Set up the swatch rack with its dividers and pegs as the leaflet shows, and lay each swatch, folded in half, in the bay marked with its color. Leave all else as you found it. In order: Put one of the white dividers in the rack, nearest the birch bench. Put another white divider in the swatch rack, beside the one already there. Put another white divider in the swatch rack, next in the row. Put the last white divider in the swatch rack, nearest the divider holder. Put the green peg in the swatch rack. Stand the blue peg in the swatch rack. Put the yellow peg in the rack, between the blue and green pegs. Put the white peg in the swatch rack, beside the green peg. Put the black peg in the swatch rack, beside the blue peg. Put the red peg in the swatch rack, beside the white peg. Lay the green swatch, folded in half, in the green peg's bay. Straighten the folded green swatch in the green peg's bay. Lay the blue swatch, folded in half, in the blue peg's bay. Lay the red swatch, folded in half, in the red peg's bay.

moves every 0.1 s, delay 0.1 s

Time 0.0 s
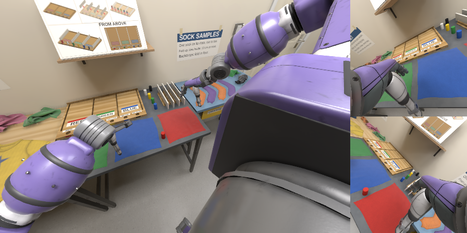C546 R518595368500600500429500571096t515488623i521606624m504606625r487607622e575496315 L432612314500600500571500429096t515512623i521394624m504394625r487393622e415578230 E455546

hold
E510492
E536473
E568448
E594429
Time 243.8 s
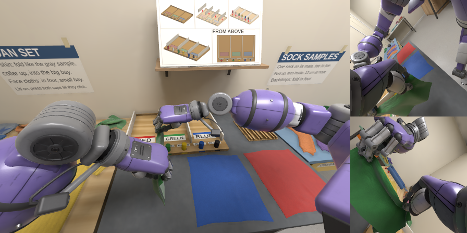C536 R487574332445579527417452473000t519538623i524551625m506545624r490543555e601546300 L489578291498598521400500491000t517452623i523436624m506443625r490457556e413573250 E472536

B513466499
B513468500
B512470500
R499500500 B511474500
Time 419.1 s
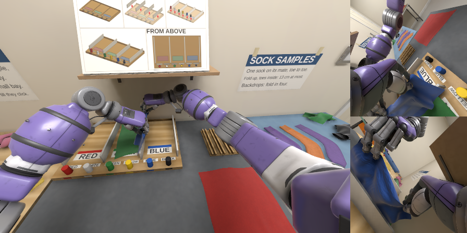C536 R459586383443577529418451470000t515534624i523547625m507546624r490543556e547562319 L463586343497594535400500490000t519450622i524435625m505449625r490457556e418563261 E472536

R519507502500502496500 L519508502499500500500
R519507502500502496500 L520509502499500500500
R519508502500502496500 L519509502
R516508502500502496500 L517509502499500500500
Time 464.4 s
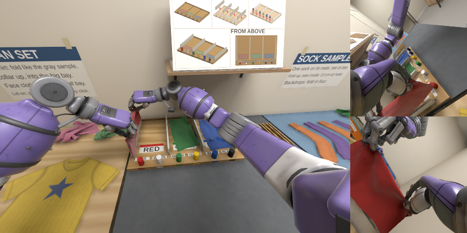C536 R450575374439574528421448467000t519544622i523558623m505545624r490544555e550562320 L455575330497595530401501489000t517451621i523437624m506444624r489456555e410561254 E472536

R482503518502501500500 L483501517
R482503518502501500500 L483502517
R483503518502500500500 L483502517501500500500
R484504516502500500500 L484502516
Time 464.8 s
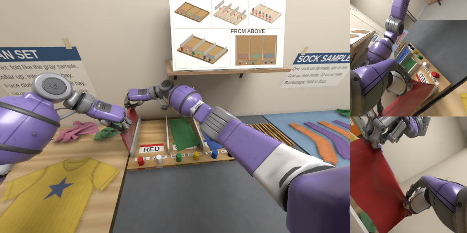C536 R442577382439573530421448466000t520544622i523558623m505545624r490544555e535557321 L447576337497595531401500490000t517451621i523437624m505444624r489456555e411558257 E472536

R490508509501501499500 L490506510
R496513504501502498500 L497511503
R500515501501502497500 L500513500
R500514500 L500512500
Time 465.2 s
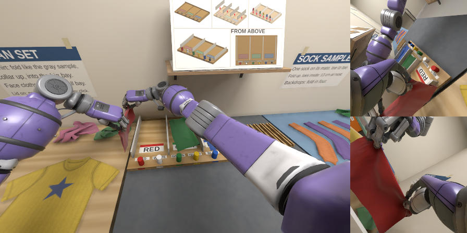C536 R439581386440574532420450466000t520544622i523558623m505545624r490544555e523552320 L444579341497595532401500490000t517451621i523437624m505444624r489456555e413557259 E472536

R500509501500501499500 L499508500
hold
R500500500
hold
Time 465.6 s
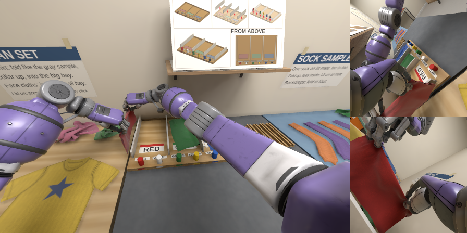C536 R439584386442574532419451466000t520544622i523558623m505545624r490544555e523553319 L444582341497595532401500490000t517451621i523437624m506444624r489456555e413558258 E472536

hold
hold
hold
hold
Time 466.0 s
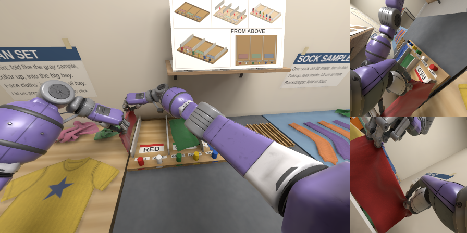C536 R439584386442575532419451467000t520544622i523558623m505545624r490544555e523553319 L444582341497595532401500490000t517451621i523437624m506444624r489456555e413558258 E472536

R501501500
hold
hold
hold
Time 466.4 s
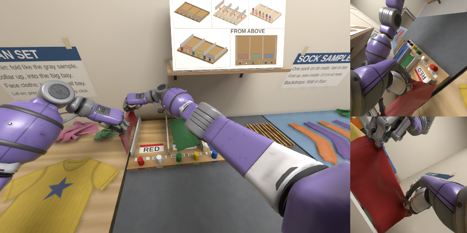C536 R439584386442575532419451467000t520544622i523558623m505545624r490544555e523553319 L444581341497595532401500490000t517451621i523437624m506444624r489456555e413558258 E472536

hold
hold
hold
hold
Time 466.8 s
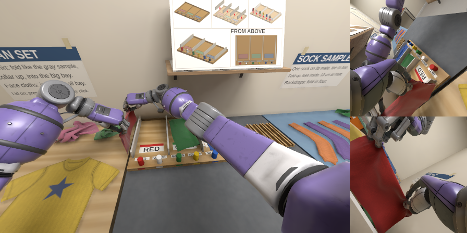C536 R439584386442575532419451467000t520544622i523558623m505545624r490544555e523553319 L444581341497595532401500490000t517451621i523437624m506444624r489456555e413558258 E472536

hold
hold
hold
R505504501500500499500 L505505501
R510507502500501498500 L510509502
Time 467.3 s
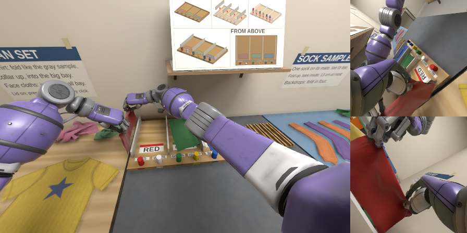C536 R439584386442575532419451467000t520544622i523558623m505545624r490544555e523553319 L444581341497595532401500490000t517451621i523437624m506444624r489456555e413558258 E472536

R516508503499501497500 L515509502
R518506503498501498500 L518508502
R518505503498501498500 L518507502
R517503502499501498500 L516505503
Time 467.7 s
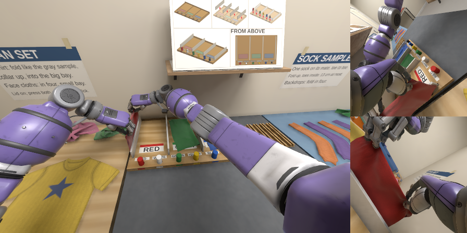C536 R445587387445577532417454468000t520544622i523558623m505545624r490544555e528556320 L450585342497595532401500490000t517451621i523437624m505444624r489456555e415561259 E472536

R516502502499501498500 L516504503
R517504503499501498500 L517505502
R516505502499501497500 L517506502
R518506502499501497500 L517508502
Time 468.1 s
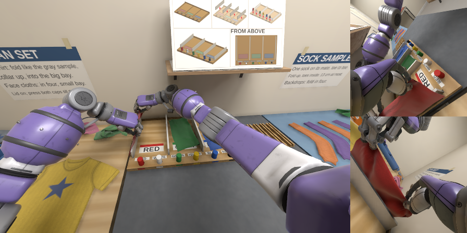C536 R452589388448579532415456470000t520544622i523558623m505545624r490544555e535558320 L457587343497595532401500490000t517451621i523437624m505444624r489456555e418562261 E472536

R518507502499501497500e517500501 L518508502499500500500
R518508502499501497500e516500501 L517508502
R515507502500501497500e512502500 L515508502
R512508501500501496500e510502498 L512509501
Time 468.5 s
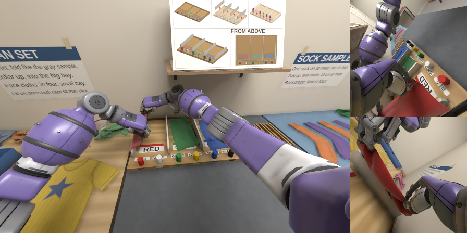C536 R460592389452582531413459473000t520544622i523558623m505545624r490544555e542558321 L464591344496595531401500490000t517451621i523437624m506444624r489456555e422564262 E472536

R510507501500502496500 L510509501
R510507501501502496500 L510509501
R510508501501501497500 L511508501
R510507501500501497500 L510508501
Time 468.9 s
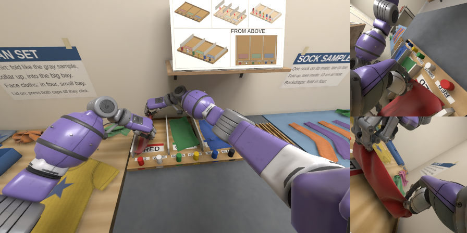C536 R466595389458584533410465475000t520544622i523558623m505545624r490544555e546559321 L469595345497595531401500490000t517451621i523437624m505444624r489456555e425566263 E472536

R506505501500501498500 L506505501
hold
R500500500 L500500500
hold
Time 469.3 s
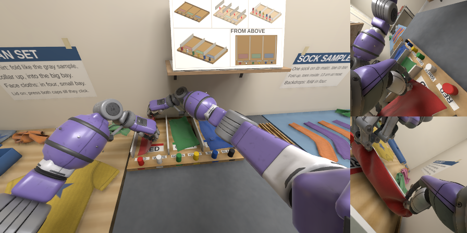C536 R468597390460585534409467475000t520544622i523558623m505545624r490544555e547560320 L472597345496595531401500490000t517451621i523437624m505444624r489456555e427567263 E472536

hold
hold
R504502500500501498500 L505504500
R509505501500502495500 L510507501
R512506501501503495500 L513508501499500499500
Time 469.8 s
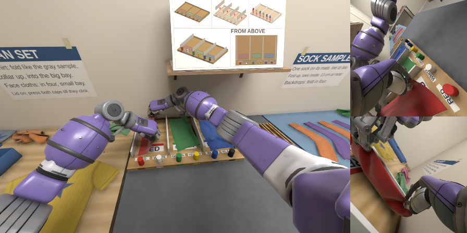C536 R470598390463586534408469476000t520544622i523558623m505545624r490544555e548560320 L474598345497595531401500490000t517451621i523437624m506444624r489456555e427567263 E472536

R511506501501503495500 L512508501
R509507501500502495500 L511509501
R507507501500502495500 L509509501
R508508501501503494500 L508510501
